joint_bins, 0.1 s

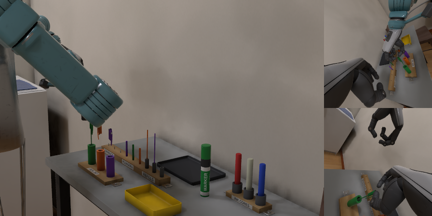R joints 46 12 -78 106 9 -74 48, 405 69 935, 15 0 -99, 80 58 12, 5, tips 17 32 107, 18 60 108, 7 44 68. L joints 58 71 -73 123 68 -39 5, 412 215 1007, 7 -8 -99, -66 75 -11, 5, tips 18 -32 106, 18 -61 108, 6 -43 74. Torso joints 403. Base. Camera -284 -1341 1384, 54 80 -26, 83 -55 1

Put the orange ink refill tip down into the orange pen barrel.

128 128 128 128 128 128 128 14 128 128 128 128 128 128 128 128 130 128 128 128 128 128 128 128 13 128 128 128 128 128 128 128 128 128 128 128 128 128
